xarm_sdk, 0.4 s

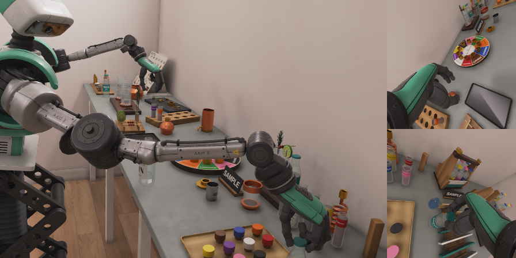R 593 -672 145, 1 0 -100, 87 -50 1, 20, tips 15 28 124, 24 61 125, 6 64 125, -10 40 66, -21 39 59. L 520 358 239, 0 -1 -100, -82 57 0, 40, tips 15 -19 124, 24 -75 125, 6 -75 125, -10 -40 66, -21 -39 60. Base. Camera 147 -1183 568, 34 89 -30, 94 -34 7
right.set_servo_cartesian([593.0, -671.8, 144.8, 179.7, -0.4, 60.2])
right.set_gripper_position(174)
right.move_thumb(14.9, 27.8, 124.3)
right.move_index(23.9, 61.1, 125.1)
right.move_middle(6.4, 63.8, 125.0)
right.move_ring(-9.8, 40.1, 66.1)
right.move_little(-21.2, 39.1, 59.3)
left.set_servo_cartesian([520.3, 358.5, 239.4, -179.7, -0.7, -125.0])
left.set_gripper_position(357)
left.move_thumb(15.2, -19.4, 124.0)
left.move_index(23.8, -74.6, 125.4)
left.move_middle(6.4, -74.7, 125.5)
left.move_ring(-9.9, -40.3, 66.3)
left.move_little(-21.2, -38.9, 60.0)
base.move(0.0, 0.0, 0.0)

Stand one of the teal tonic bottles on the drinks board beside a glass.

right.set_servo_cartesian([593.5, -671.9, 150.0, 179.7, -0.4, 60.2])
right.set_gripper_position(18)
right.move_thumb(16.9, 43.8, 120.3)
right.move_index(22.8, 53.0, 123.0)
right.move_middle(5.6, 56.2, 122.0)
right.move_ring(-9.8, 40.0, 60.8)
right.move_little(-20.1, 40.1, 55.1)
left.set_servo_cartesian([520.3, 358.8, 239.2, -179.7, -0.7, -125.0])
left.set_gripper_position(354)
left.move_thumb(14.8, -18.7, 124.1)
left.move_index(23.8, -74.3, 125.4)
left.move_middle(6.4, -74.4, 125.1)
left.move_little(-20.5, -39.0, 59.3)
base.move(0.0, -0.2, 0.0)
